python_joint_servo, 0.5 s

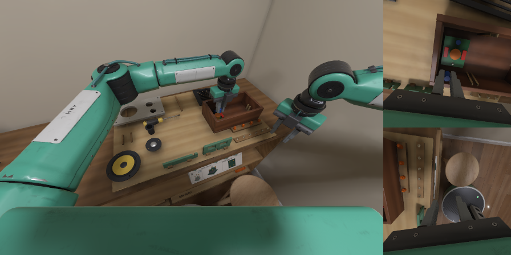R joints 132 71 -124 134 103 -86 111, 401 -319 169, 0 0 -100, -79 -61 0, 39. L joints 92 -1 -89 75 92 -91 97, 578 -137 127, 0 0 -100, 35 -94 0, 13. Torso joints 553. Base. Head 0 50. Camera 132 -3 538, 63 0 -77, 0 -100 0
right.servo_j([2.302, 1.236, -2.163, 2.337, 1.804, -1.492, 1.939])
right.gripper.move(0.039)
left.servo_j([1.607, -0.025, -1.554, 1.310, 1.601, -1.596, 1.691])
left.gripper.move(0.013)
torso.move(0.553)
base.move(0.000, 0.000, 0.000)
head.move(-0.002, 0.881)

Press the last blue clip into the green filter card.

right.servo_j([2.301, 1.238, -2.164, 2.339, 1.802, -1.491, 1.939])
left.servo_j([1.523, -0.078, -1.595, 1.234, 1.530, -1.533, 1.667])
left.gripper.move(0.000)
